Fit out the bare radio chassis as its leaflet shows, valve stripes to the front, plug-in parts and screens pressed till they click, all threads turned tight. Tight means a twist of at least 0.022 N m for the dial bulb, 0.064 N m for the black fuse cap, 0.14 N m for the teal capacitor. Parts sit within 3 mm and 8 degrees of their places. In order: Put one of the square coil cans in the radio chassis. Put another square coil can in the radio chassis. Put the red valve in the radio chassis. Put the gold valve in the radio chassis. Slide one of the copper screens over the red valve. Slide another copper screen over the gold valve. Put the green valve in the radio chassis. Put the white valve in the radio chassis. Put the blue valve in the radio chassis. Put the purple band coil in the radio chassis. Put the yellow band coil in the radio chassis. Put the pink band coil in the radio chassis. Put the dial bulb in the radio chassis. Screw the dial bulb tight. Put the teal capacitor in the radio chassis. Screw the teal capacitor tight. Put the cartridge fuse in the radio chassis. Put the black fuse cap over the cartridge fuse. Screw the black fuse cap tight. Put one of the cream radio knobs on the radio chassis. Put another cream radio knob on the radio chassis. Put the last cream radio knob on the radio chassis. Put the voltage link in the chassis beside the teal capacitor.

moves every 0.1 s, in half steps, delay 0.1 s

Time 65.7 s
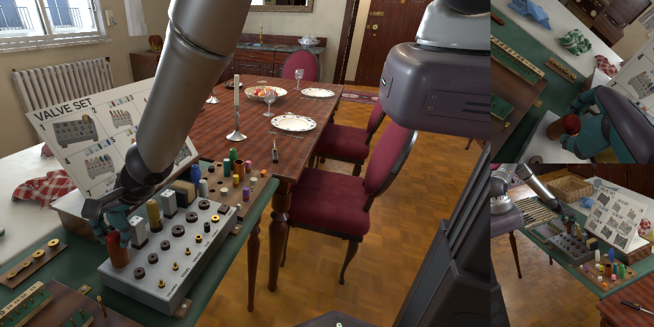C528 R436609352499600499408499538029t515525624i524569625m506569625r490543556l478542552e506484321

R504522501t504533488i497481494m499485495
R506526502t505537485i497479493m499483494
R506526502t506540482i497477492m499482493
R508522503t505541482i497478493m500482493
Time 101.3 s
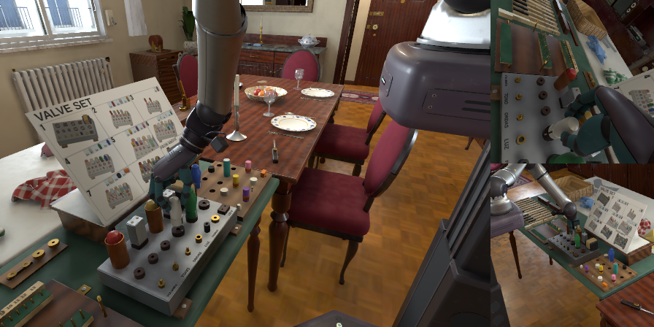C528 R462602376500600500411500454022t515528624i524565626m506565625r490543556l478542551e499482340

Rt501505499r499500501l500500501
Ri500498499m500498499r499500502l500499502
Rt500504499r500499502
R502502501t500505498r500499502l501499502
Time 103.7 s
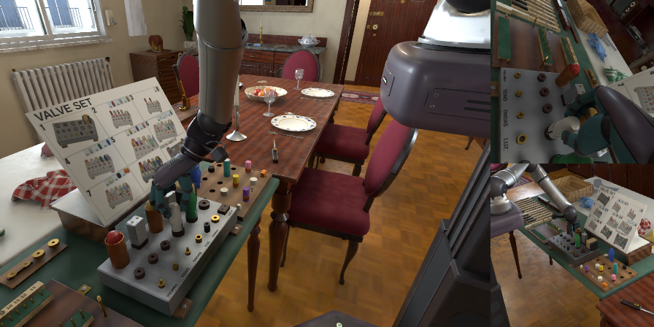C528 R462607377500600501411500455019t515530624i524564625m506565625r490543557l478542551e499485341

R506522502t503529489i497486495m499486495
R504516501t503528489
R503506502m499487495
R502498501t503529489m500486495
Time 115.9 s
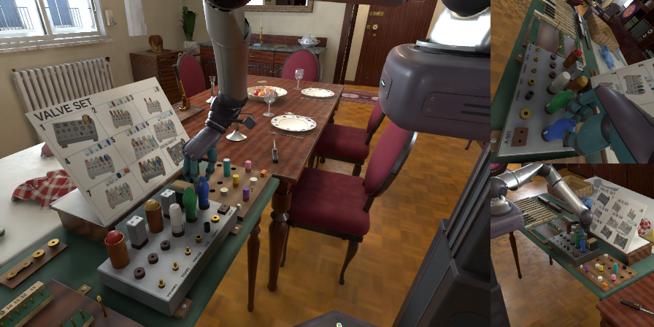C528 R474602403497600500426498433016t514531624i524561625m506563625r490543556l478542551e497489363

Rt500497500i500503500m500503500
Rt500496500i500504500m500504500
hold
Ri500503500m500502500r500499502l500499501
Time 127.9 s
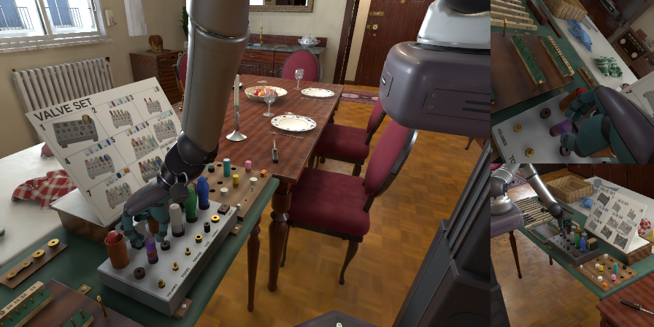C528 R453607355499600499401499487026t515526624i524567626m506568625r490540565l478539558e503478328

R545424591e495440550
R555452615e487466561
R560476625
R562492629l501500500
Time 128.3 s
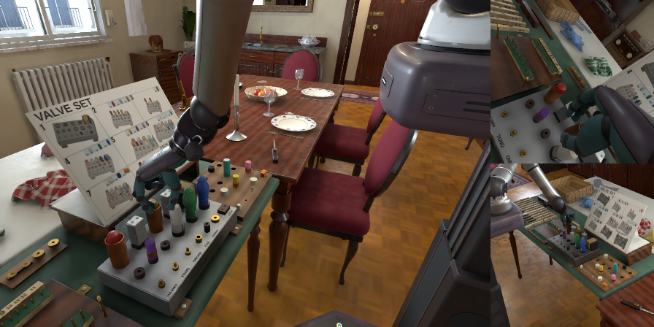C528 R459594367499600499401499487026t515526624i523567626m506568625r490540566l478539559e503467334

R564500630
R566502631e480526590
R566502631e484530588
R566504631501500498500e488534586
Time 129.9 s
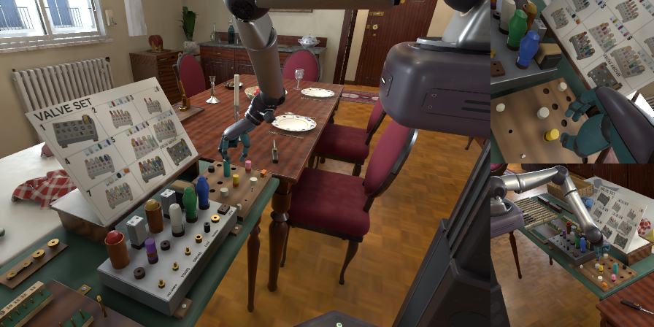C528 R495610445500600499401500487026t515526624i523567626m506568625r490540566l479539559e504496395

R503540499
hold
hold
hold
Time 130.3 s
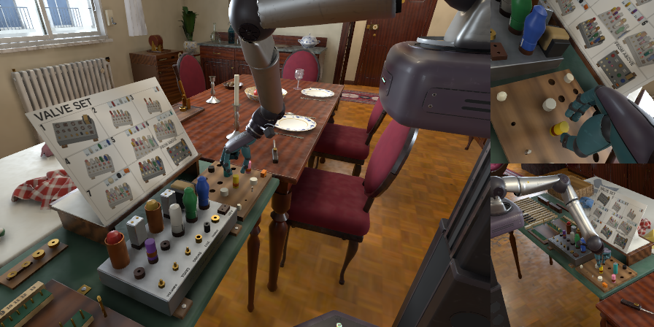C528 R495620446500600500401500487026t515526624i523567626m506568625r490540566l479539559e507503397

R501512498
R500524500
R501534498
R501532498
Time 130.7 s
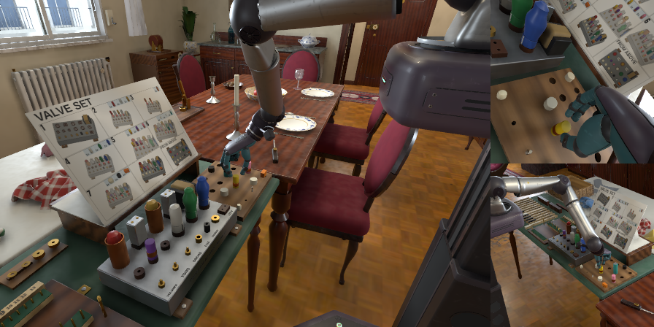C528 R495621446500600500401500487026t515526624i523567626m506568625r490540566l479539559e507504397

R501522498
hold
hold
hold
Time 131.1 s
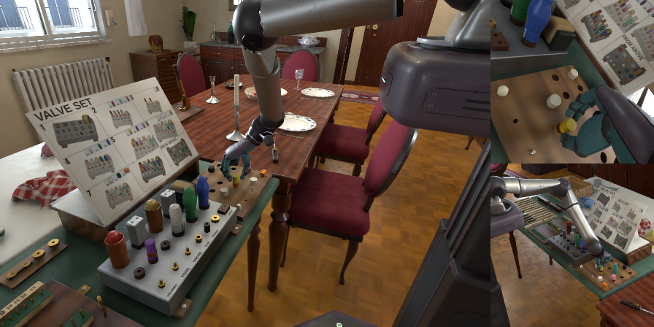C528 R495626446500600500401499487026t515526624i523567626m506568625r490540566l479539559e508508398

hold
Rt500505500i500494500m500495500
hold
Rt500505500m500495500
Rt500503499i500497499m500498499
Rt501510497i499494498m500495498r500500498l500500498
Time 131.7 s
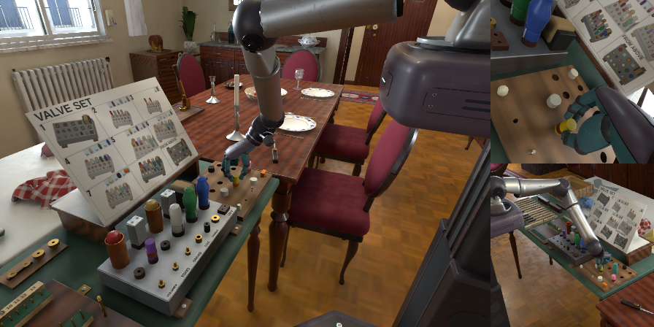C528 R495626446499600500401499487017t515530625i524562626m506563626r490540566l479539559e508508398

Rt502516495i499491497m500493497r500500497
R503490499t502517494m500492497r500500497l501500497
R503474499i499491497r500500497
R501448498t502517495i498490497m499492497r500500497l501501498
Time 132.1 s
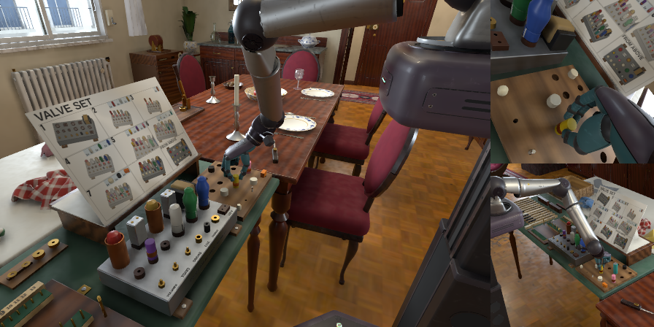C528 R495626446499600500401499487013t515533624i524561625m507561625r490540564l479539557e508507398

R500420500r500500497l500500498
R500392500r500500497l500500498e475422476
R501372498t501515495i498491497l500500498
R498362492t501513495i498492497m500494497r500501497l500501498
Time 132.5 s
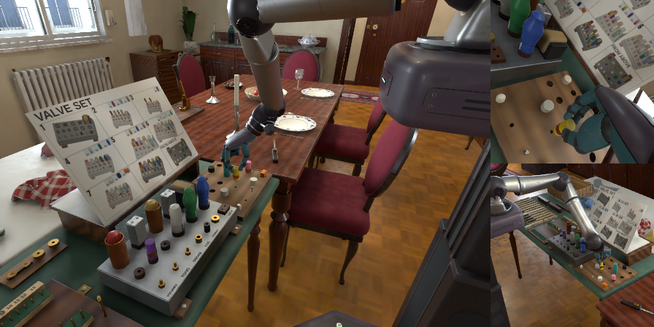C528 R495615446499600500401499487012t515533624i524560625m506561625r490540560l479540554e505499396

R492360476t501511497i499494498m500495498l500501498
R479376452t500509497
R464400420t501511497r500501499l500501499e476412407
R454432394l500501499e480428394
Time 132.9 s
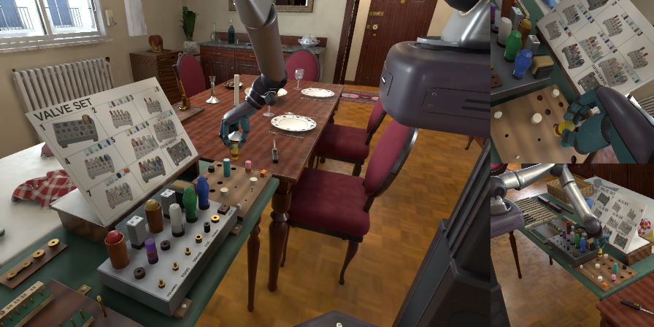C528 R494592443499600500401499487013t515533624i524560625m505561625r490541557l479541552e502481389

R446460376r499501499e482444384
R443482370r499501499e488456386
R442494369
R442500369
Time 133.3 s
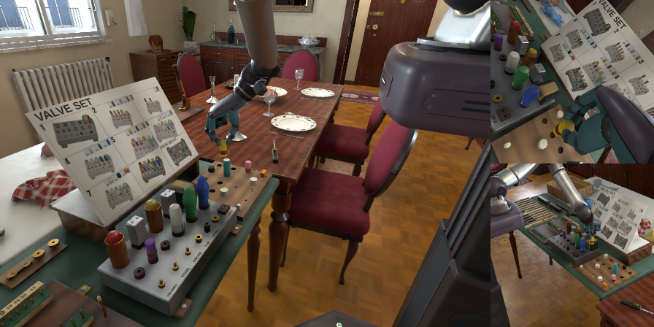C528 R485584425499600500401499487013t515533624i524560625m505561625r490542556l478542551e499471371

R441500366
R441500366e512470392
R441500366t500510497r500501499e517474393
R442500369e521476398
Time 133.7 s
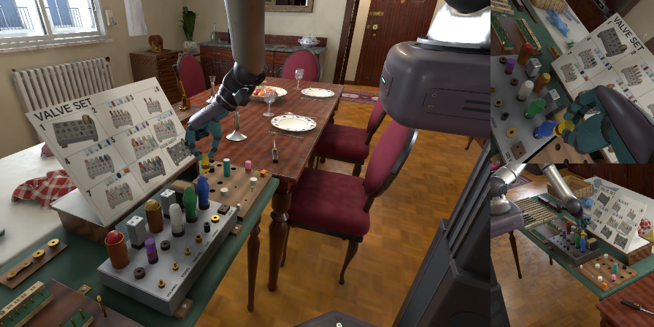C528 R475584403500600500401500487013t515533624i524560625m505561625r490542556l478542551e500465354

R443500367e524480408
R442500369500500500500e527480410
R441500366e530482416
R442502369e531486422
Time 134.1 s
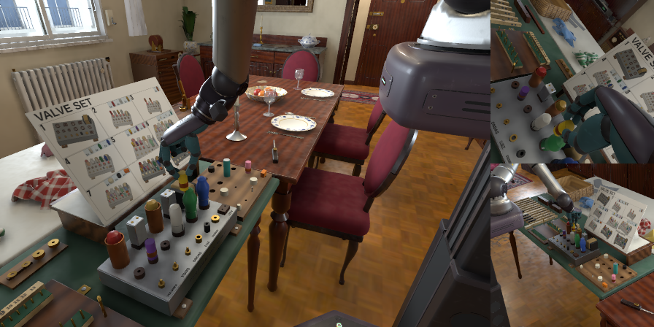C528 R465584380500600500401500487013t515533624i524560625m505561625r490543556l478542551e503461338

R442506369e529494428
R444522373e523514434
R445544381e515534442
R458572402e504566452
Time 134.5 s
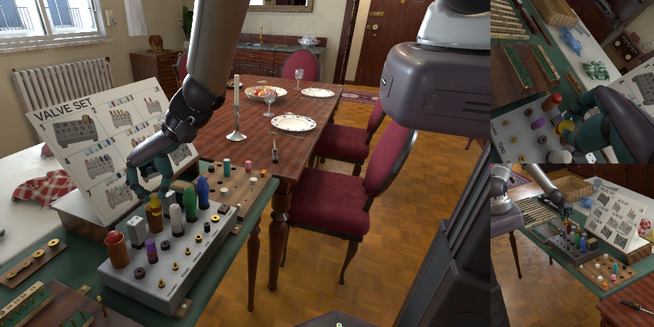C528 R455585359500600500401500487013t515533624i524560625m505561625r490543556l478542551e508460326

R471596432e496596459
R485602461
R495590482
R501562496
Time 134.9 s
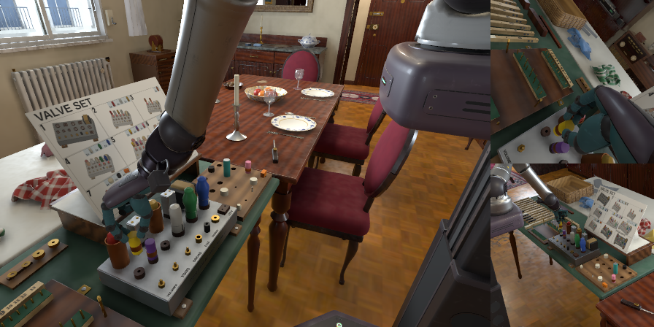C528 R449599345500600500401500487013t515533624i524560625m505561625r490543556l478542551e508473319

R503532499
hold
hold
hold
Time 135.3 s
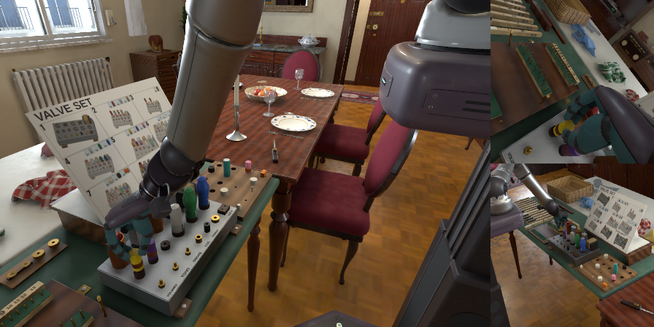C528 R449607344500600500401500487013t515533624i524560625m505561625r490543556l478542551e508481318

R503496502498500503500
R502494504497500505500
R502498504
R503502502498500503500
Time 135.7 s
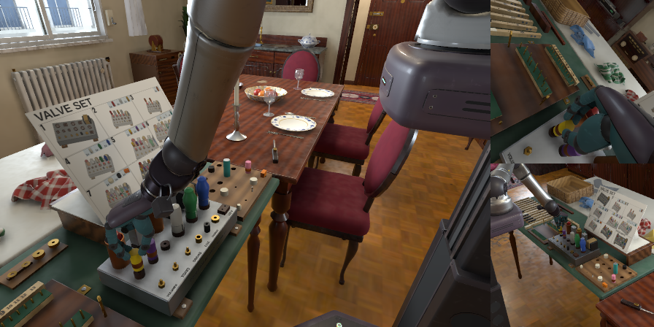C528 R449607344498600499401498487013t515533624i524560625m505561625r490543556l478542551e508481318

R503508502
R502510501
R502508501
hold
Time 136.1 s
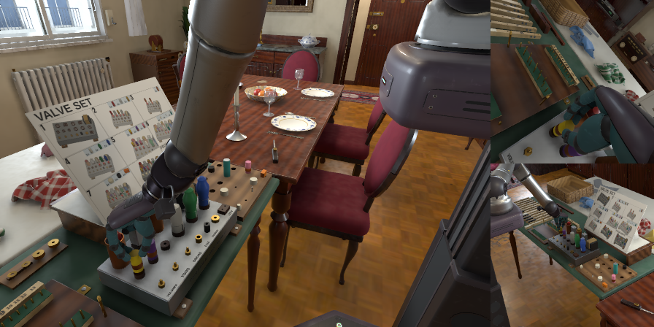C528 R449609344497600498401497487013t515533624i524560625m505561625r490543556l478542551e508482318

hold
hold
R503500499t501513496i498492497m501494498
R503502499t502521492i497488495m500491496r500500501
R503506499t502524491i497487495m500489495
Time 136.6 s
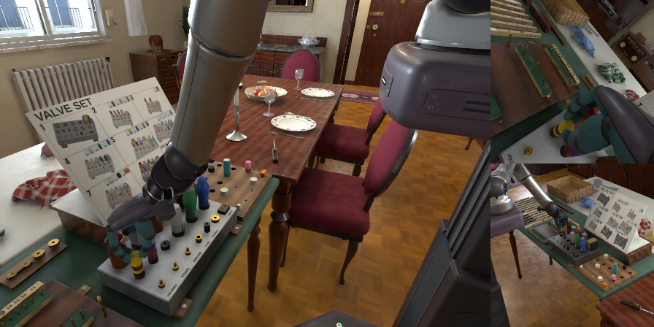C528 R449609344497600498401497487013t515533624i524560625m506561625r490543556l478542551e507483318

R503510502
R503512502t503525490i498487495m500488495r500500499
R503514502m500489495
R504518501t503524490
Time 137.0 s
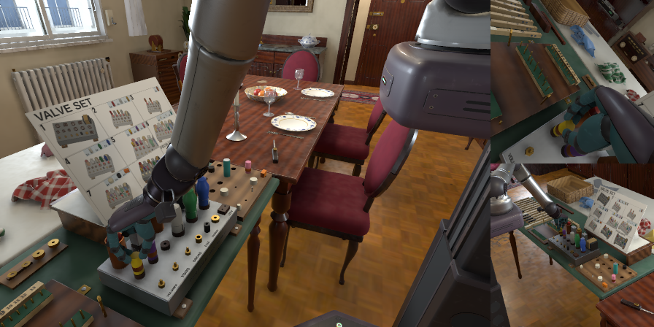C528 R449610344497600498401497487012t514533624i524559625m506561625r490543556l478542551e507484318

R506522502
hold
R506518502t504526489m499488495
R505510503t504529487i497486494m499487494
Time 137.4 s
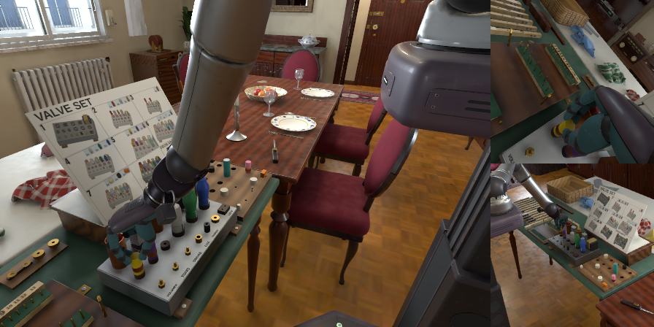C528 R449611344497600498401496487012t515533623i524559625m506561624r490543556l478542551e507485318

R503502502t504530487i497485494m499486494
R503496502
R503492502t504531486
Rt504529487
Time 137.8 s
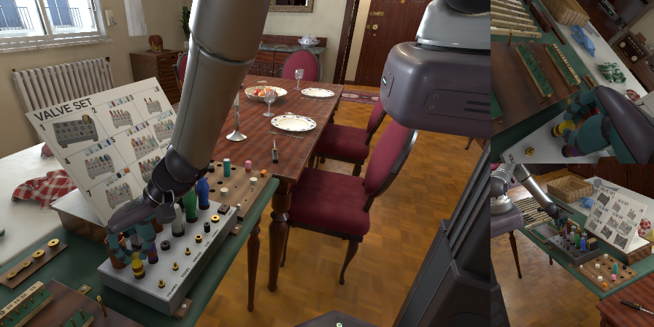C528 R449610344497600498401497487011t514534623i524559625m505561624r490543556l478542551e507484318

Rt504527489i497486495m500487494
Rt504525490i497487496m500488495
Rt503523491i497488496m500489495
Rt503521493i497490496m500490496
Rt502518494i498491497m500491497
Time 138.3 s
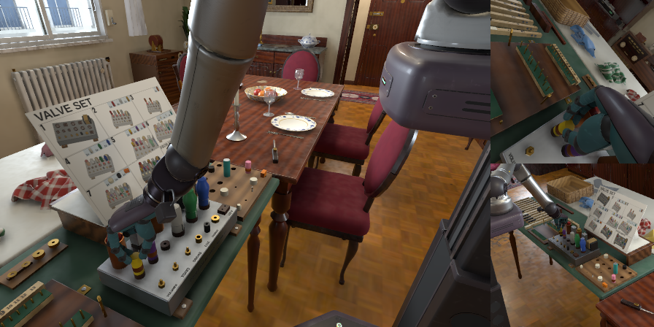C528 R449610344497600498401497487012t515534624i524559625m505561625r490543556l478542551e507484318

Rt501510497i499495498m500496498
Rt500501500i501500500m500500499
Rt500498500i500502500m500502500
Rt500497499i500504500m500504500
Rt500495499i500507500m500506500r500499502l500499501
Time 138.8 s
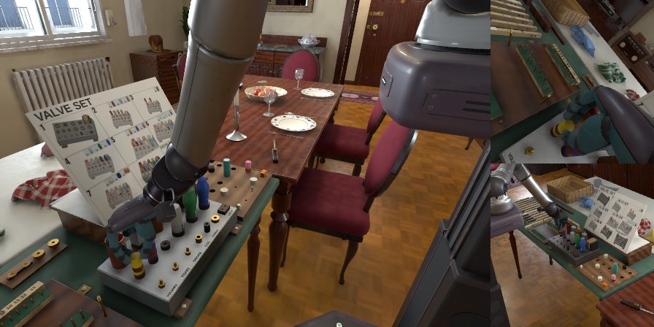C528 R449610344497600498401497487016t515531624i525561625m505563625r490543556l478542551e507484318

Rt500495500i499506500m501504500r500497503l501497503
Rt500497501r500498506l501498505
Rr500499504
R503486502t501500500l500500502e502492497
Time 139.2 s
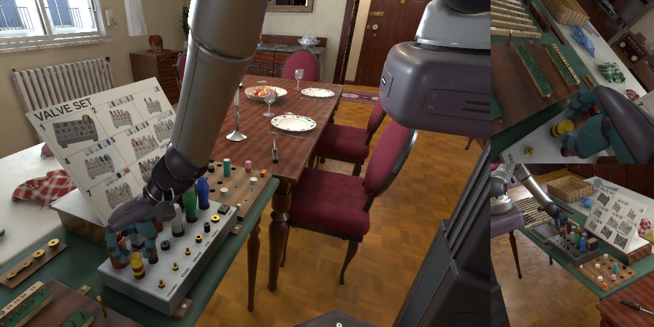C528 R449610344497600498401497487027t514526624i524568625m506567625r490540561l479539555e507483318

R503464502r500500502l500500502e503468499
R509436516e504446501
R517412536r500500502e503422514
R531410565r500500502l500500502e498424528
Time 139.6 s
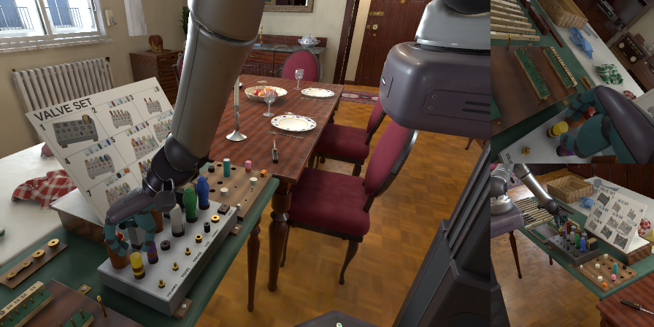C528 R450603345497600498401497487027t515526624i523568625m506567625r490540563l478539557e508479318

R545428594498498499500r500500502e489440545
R555454615499496497500r500500502
R561478628499494497500l501500501
R561494631501494498500e468510575
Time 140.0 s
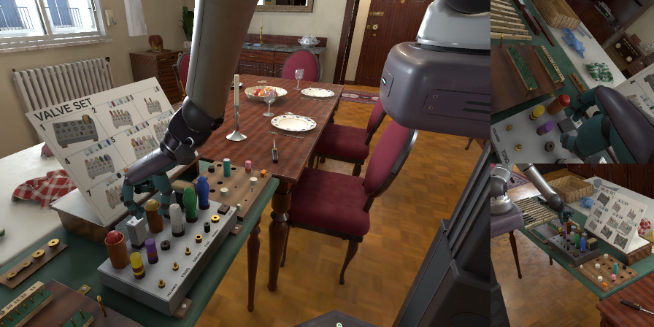C528 R456592360498600498401497486027t515526624i523568625m506567625r490540566l478539559e507469324

R563502632500494500500e468526580
R564506630500494500500e469534581
R563506632500494500500e471536589
R563506632501494498500e475536597
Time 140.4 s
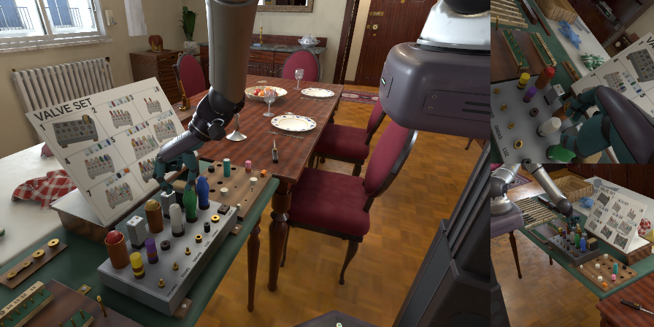C528 R466593382498600499402498482027t515526624i523568625m506567625r490540566l479539559e501471336

R563506632501494498500e480538597
R563506632e485540604
R563506632500494500500e490544607
R563506632e496542609
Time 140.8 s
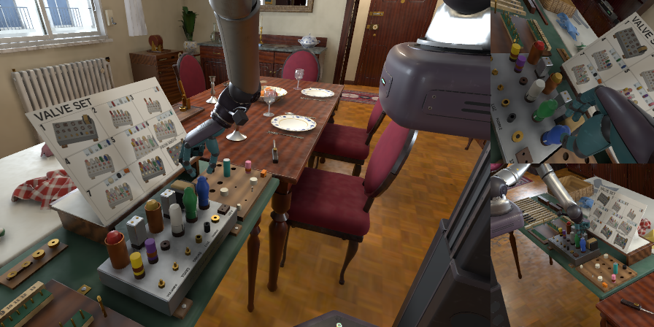C528 R475594404499600499402499479027t515526624i523568625m506567625r490540566l479539559e497477352

R563506632500494500500e503542613
R563506632e509542612
R563506632501494498500
R563506632501494498500
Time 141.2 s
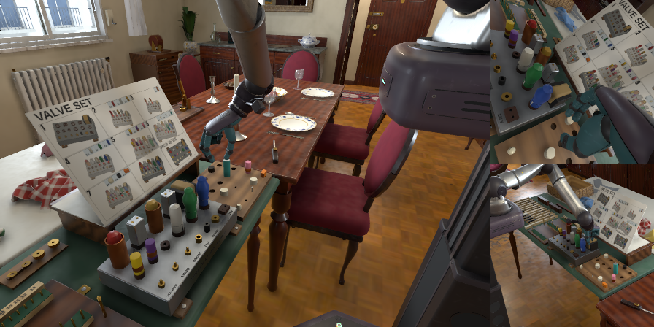C528 R485595426499600499403499476027t515526624i523568625m506567625r490540566l479539559e497484370

R563508632501494498500
R563508632e539544611
R563510632502496501500
R562522626502494501500
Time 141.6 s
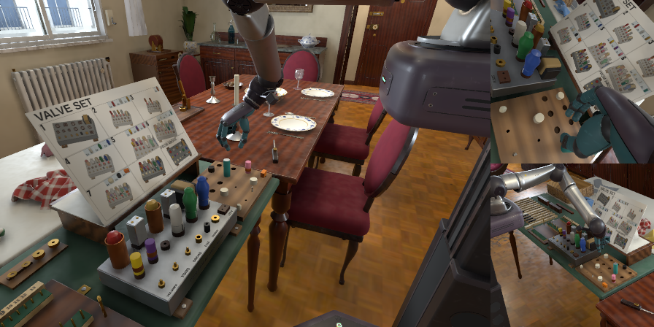C528 R495596448500600499404500473027t515526624i523568625m506567625r490540566l479539559e502491389

R558540621
R550566601501496498500
R539594577
R525602548
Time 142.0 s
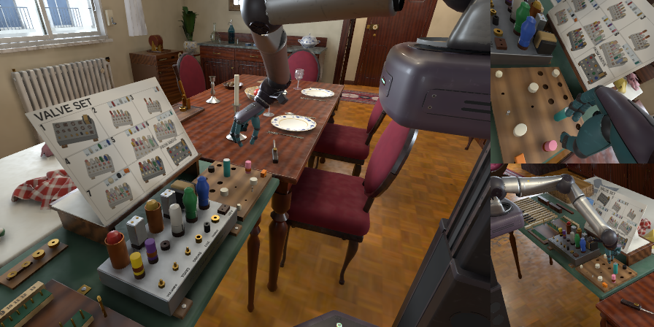C528 R504604467500600500404500470027t515526624i523568625m506567625r490540566l479539559e512500407

R513596523502500501500
R504570508
R501540498
hold
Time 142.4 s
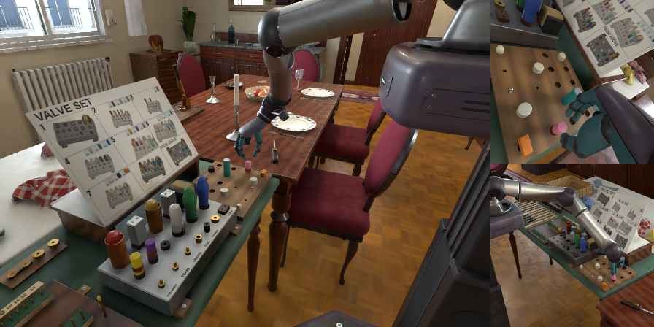C528 R506619472500600500405500470027t515526624i523568625m506567625r490540566l479539559e521512415

hold
hold
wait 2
R501512498
R501524498
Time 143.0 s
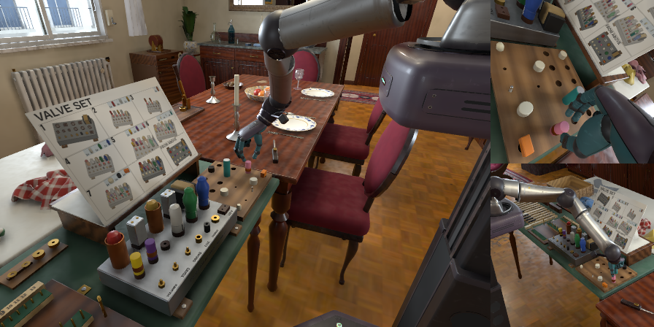C528 R506620471500600500405500470027t515526624i523568625m506567625r490540566l479539559e522514415

R501534498
R503532499
R501522498
hold
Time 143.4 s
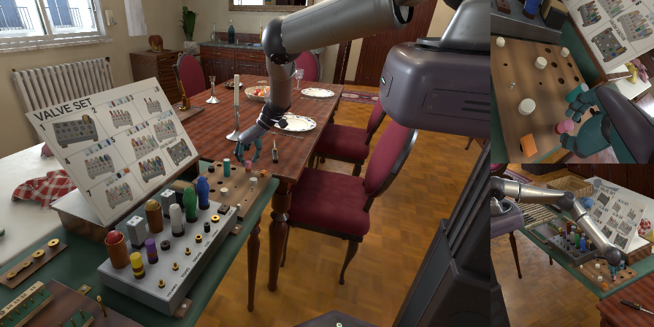C528 R506625471500600500405500470027t515526624i523568625m506567625r490540566l479539559e524517416

hold
hold
hold
Rt500504500i500495500m500496500
hold
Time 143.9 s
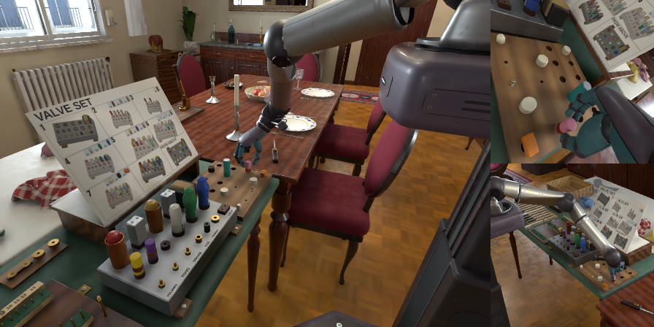C528 R506626471500600500405500470026t515526624i523568625m506567625r490540566l479539559e525518416

Ri500495500m500496500
Rt500503500i500496500m500496500
Rt500503500
Rt500502500m500499500
Rt501510497i499495498m500497498r500500498l500500498
